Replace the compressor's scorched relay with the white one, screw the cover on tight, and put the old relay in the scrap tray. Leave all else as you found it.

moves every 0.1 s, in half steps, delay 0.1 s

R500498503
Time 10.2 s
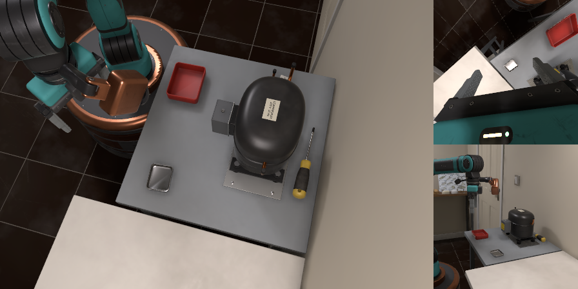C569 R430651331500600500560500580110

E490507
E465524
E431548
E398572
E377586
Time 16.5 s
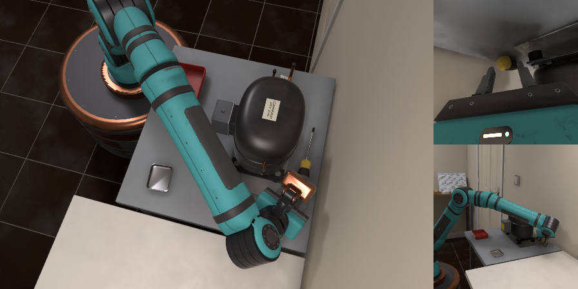C569 R542708302551565557422506563047

R517520525
R512512518
hold
R501500504
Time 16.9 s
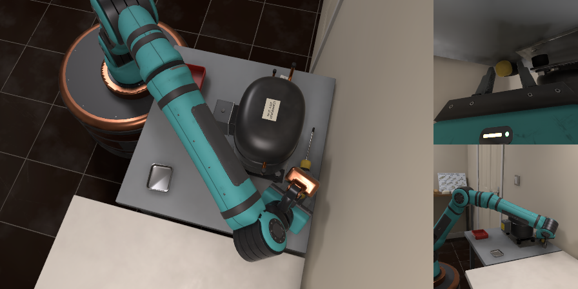C569 R545712306551565557422506562047

hold
hold
R500498503500500500497
hold
R500496503500500500497
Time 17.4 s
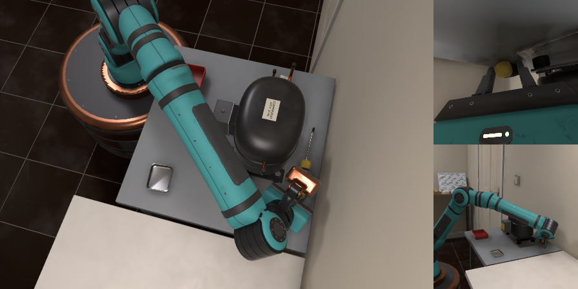C569 R545712306551565557422506562044

hold
R500496503500500500497
hold
R500498503500500500497
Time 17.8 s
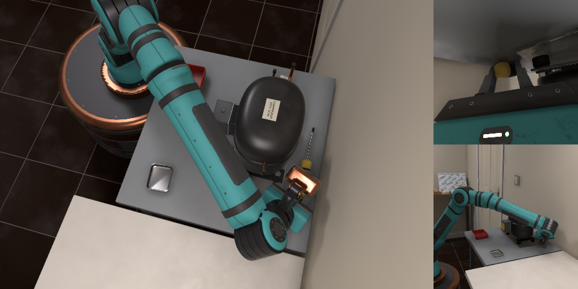C569 R545712306551565557422506562039

hold
R500498503500500500497
hold
R500498503500500500497
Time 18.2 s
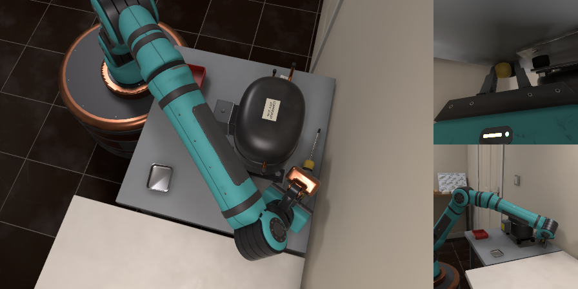C569 R545712306551565557422506562035

hold
R500496500499500498497
hold
R501496502499500498497
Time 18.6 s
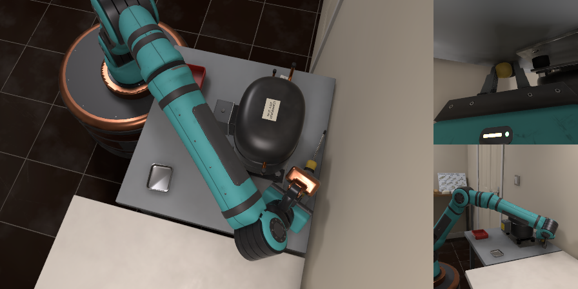C569 R545712306551565557422506562033

R500498503500500500497
R498496501500500500497
R487494490500496503500
R476490476500490503497
R464486462501484504500
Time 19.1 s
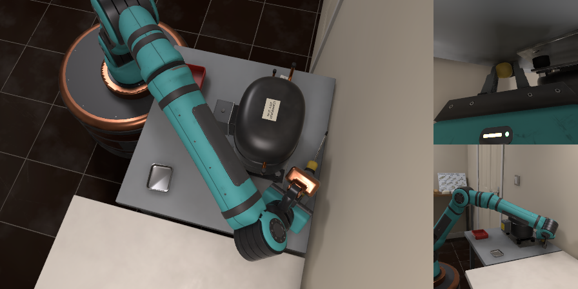C569 R545712305551565557422506562032

R458484452504482505497
R451486444504486505500
R445488436503494505497
R435488431503506505497
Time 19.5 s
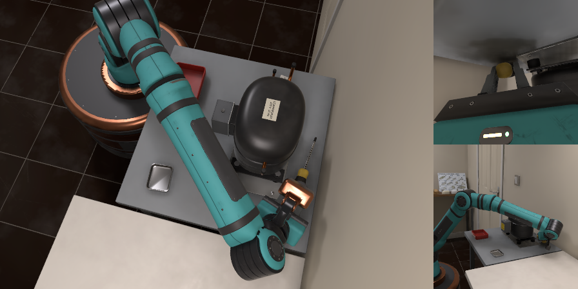C569 R538710297543565562416503555032

R426490431503520505497
R413492438504536502500
R402494444501552502497
R391496458500570500500
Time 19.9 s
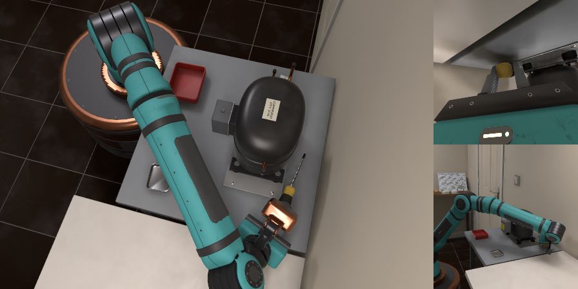C569 R528710287547565560421500561032

R387496473500582500497
R391498495500590500497
R396500514500592500497
R408504530499588502497
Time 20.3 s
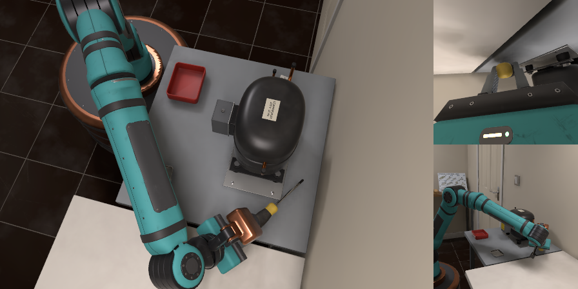C569 R511710281567565537452500588031

R421508538497576501497
R443512535498556501497
R464516527498536500497
R483512515500518500497
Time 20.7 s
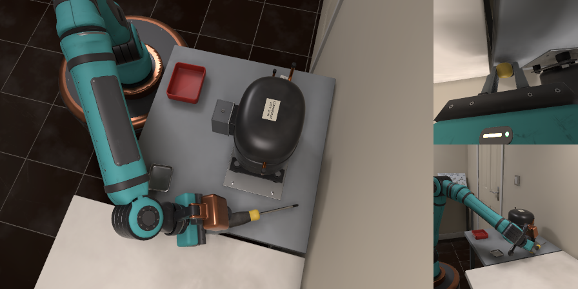C569 R497711286576565503496500600031

R494506508500508500497
R498500504500502502497
R498500504500500502497
R498498504498500502497
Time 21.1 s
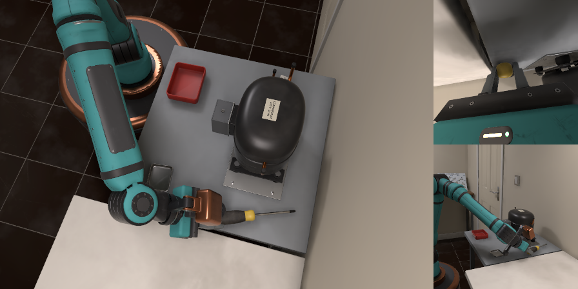C569 R496712287576565499501500600030

R500498502498500500497
R500498502498500500497
R500498502500500500497
R500498502500500500518
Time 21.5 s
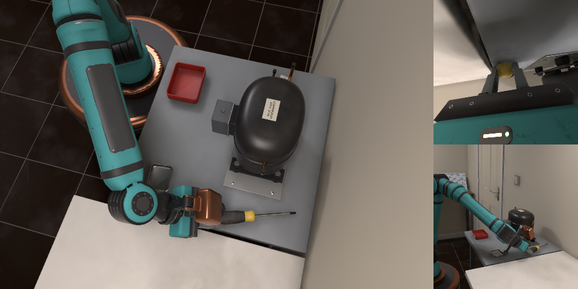C569 R496713287576565499501500600030

hold
hold
hold
R494490504500500504500
